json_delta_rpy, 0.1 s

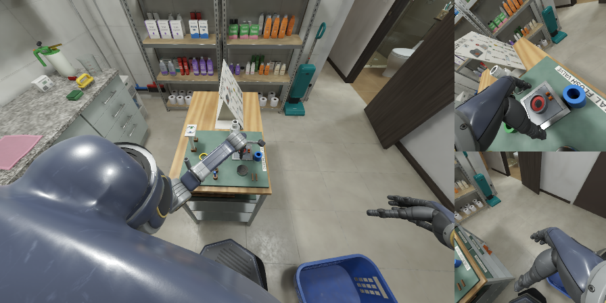R 436 -262 301, 17 57 -80, 79 -57 -23, 96, tips 15 -12 123, 21 106 124, 4 106 125, -13 107 122, -28 104 102. L 573 237 74, 7 -2 -100, -91 -41 -6, 96, tips 15 12 123, 24 -101 126, 6 -106 125, -10 -40 66, -22 -39 59. Head 32 53. Camera 102 32 726, 50 32 -80, 53 -85 -1

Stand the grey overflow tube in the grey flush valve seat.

{"left": {"position": {"x": -3.3, "y": 2.8, "z": 3.1}, "rotation": {"roll": -0.4, "pitch": -0.2, "yaw": 1.0}, "thumb": {"thumb_x": -0.3, "thumb_y": -3.8, "thumb_z": 0.6}, "index": {"index_x": -0.4, "index_y": 3.2, "index_z": 0.7}, "middle": {"middle_x": 0.0, "middle_y": 2.2, "middle_z": 0.0}}}
